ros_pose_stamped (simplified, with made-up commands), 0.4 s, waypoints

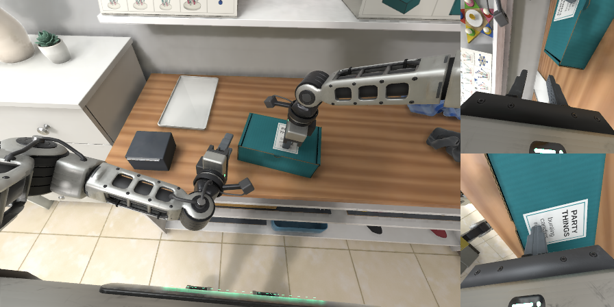R 494 -142 90, 7 4 -100, 97 -22 6, 0. L 438 34 144, 96 -22 -17, -17 4 -98, 40. Base. Head 4 54. Camera 112 5 554, 59 4 -81, 7 -100 0
right_pose: {position: {x: 0.4942, y: -0.1419, z: 0.0904}, orientation: {x: 0.780, y: 0.624, z: 0.037, w: 0.007}}
right_gripper: {position: 0.0000}
left_pose: {position: {x: 0.4382, y: 0.0338, z: 0.1437}, orientation: {x: -0.476, y: 0.600, z: -0.503, w: 0.401}}
left_gripper: {position: 0.0400}
base: {forward: 0.0000, left: 0.0000, turn_left: 0.000}
head: {pan: 0.070, tilt: 0.944}

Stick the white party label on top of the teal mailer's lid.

right_pose: {position: {x: 0.4915, y: -0.1477, z: 0.1144}, orientation: {x: 0.780, y: 0.625, z: 0.036, w: 0.007}}
right_gripper: {position: 0.0150}
left_pose: {position: {x: 0.4388, y: 0.0337, z: 0.1428}, orientation: {x: -0.476, y: 0.599, z: -0.503, w: 0.401}}
head: {pan: 0.072, tilt: 0.943}
